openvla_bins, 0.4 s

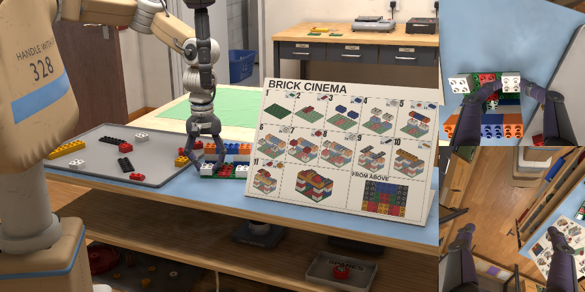R -23 -120 837, 5 93 35, -6 -35 93, 126, tips 0 -74 146, 0 74 147. L -34 54 1450, 6 94 35, -98 -1 19, 24, tips 0 20 145, 0 -21 146. Base. Camera 594, -5 -93 -36

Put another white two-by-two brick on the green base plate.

128 128 128 128 128 128 255 128 128 128 128 128 128 128 129 130 128 128 128 20 128 128 128 128 128 128 128 128 128
